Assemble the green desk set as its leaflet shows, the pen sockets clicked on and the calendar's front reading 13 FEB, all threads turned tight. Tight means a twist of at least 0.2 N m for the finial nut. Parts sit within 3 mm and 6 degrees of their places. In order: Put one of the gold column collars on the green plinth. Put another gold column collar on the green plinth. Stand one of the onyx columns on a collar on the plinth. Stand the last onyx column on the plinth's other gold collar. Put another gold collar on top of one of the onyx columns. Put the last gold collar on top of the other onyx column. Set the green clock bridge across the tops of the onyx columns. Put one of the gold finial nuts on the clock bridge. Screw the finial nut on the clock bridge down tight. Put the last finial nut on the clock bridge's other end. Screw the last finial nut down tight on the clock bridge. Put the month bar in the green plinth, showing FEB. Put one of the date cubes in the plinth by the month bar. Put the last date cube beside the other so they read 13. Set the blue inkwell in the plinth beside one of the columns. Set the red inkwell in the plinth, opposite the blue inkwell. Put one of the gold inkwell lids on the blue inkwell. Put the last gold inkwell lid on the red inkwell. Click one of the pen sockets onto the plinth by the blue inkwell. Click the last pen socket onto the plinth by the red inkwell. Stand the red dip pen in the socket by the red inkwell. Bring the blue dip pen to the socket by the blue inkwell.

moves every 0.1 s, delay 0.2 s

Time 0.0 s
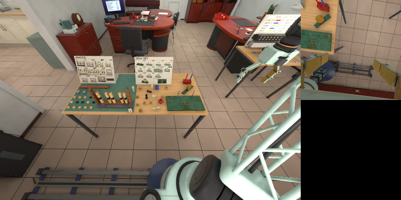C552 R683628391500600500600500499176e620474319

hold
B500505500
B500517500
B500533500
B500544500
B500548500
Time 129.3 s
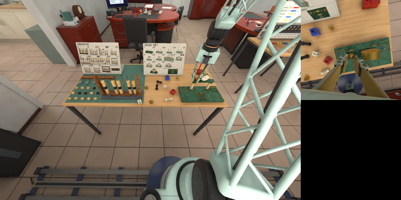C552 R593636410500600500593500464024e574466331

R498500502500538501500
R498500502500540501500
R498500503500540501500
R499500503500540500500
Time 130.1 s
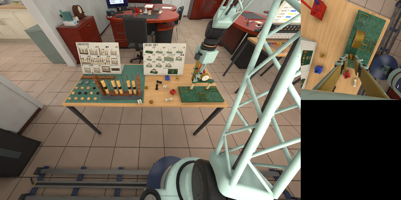C552 R592637412501600500506500400023e573467332

R501500503501538500500
R502500502501534500500
R502500502500530500500
R502500501500526500500
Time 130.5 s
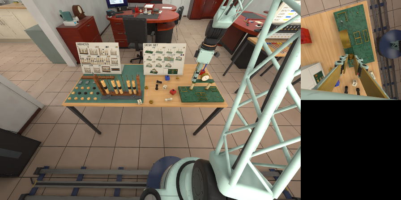C552 R592637414500600500456500410023e574468333

R501500501500517499500
hold
hold
R500500500500508500500
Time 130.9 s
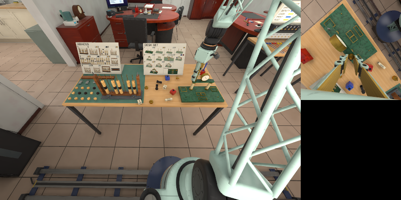C552 R593637414500600500427500432024e574468333

R501500501500516500500
R502500501500520500500
R502500501501520500504
R501500501501518500500
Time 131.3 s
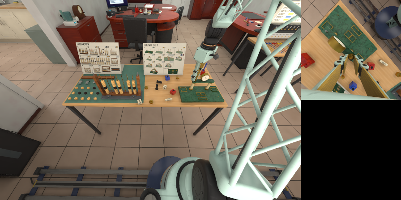C552 R593637415500600499420500440025e574468334

R501500501500514500500
R501500500500508500500
hold
hold
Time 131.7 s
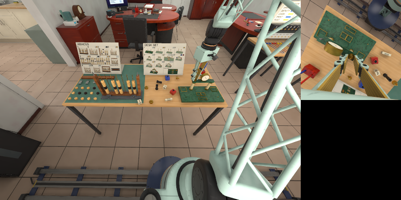C552 R593637415500600500407500463025e575468334

hold
hold
R500500500500500500510
R500500500500500500506
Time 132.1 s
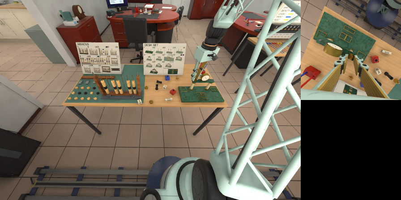C552 R594637415500600500406500465025e575468333

hold
hold
R500493500
R500482500
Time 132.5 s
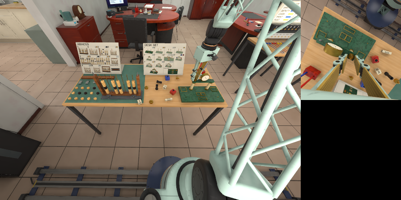C552 R594637415500600500406500465031e575468333

R500471500
R500467501501499500500
R499474505502496501510
R497490511505492503500
